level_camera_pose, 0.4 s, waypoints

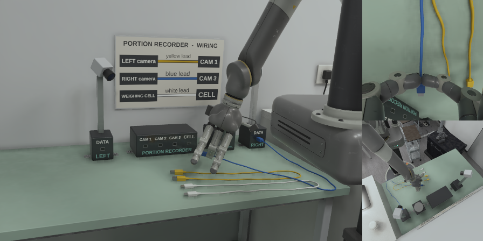R 109 384 1054, -29 96 3, -26 -5 -97, 0, tips 0 -15 158, 30 117 164, 0 7 160, -30 122 159. Camera 1225, 1 25 97, 100 -4 0
R527596514471596503474495403000t500500500i500500500m500500500r500500500

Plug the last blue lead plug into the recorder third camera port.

R527595514471596504473495404000t500504498i500503498m500492496r500502498
